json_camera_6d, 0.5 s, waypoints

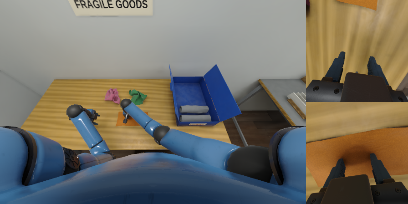R -179 132 872, 0 53 85, 100 0 0, 60. L -423 133 764, 0 37 93, 0 93 -37, 54. Base. Head 0 58. Camera 830, 0 -53 -85
{"right": {"position": [-0.179, 0.132, 0.872], "rotation": [-0.003, -0.851, 0.526, 1.000, -0.002, 0.003], "gripper": 0.060}, "left": {"position": [-0.423, 0.133, 0.764], "rotation": [1.000, -0.002, -0.003, 0.000, 0.929, -0.371], "gripper": 0.054}, "base": [0.000, 0.000, 0.000], "head": [-0.001, 1.011]}

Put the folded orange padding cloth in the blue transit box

{"right": {"position": [-0.180, 0.134, 0.877], "rotation": [-0.005, -0.851, 0.525, 1.000, -0.003, 0.005], "gripper": 0.060}, "left": {"position": [-0.423, 0.133, 0.764], "rotation": [1.000, -0.001, -0.002, 0.000, 0.925, -0.381], "gripper": 0.054}, "base": [0.000, -0.001, 0.000], "head": [-0.001, 1.011]}
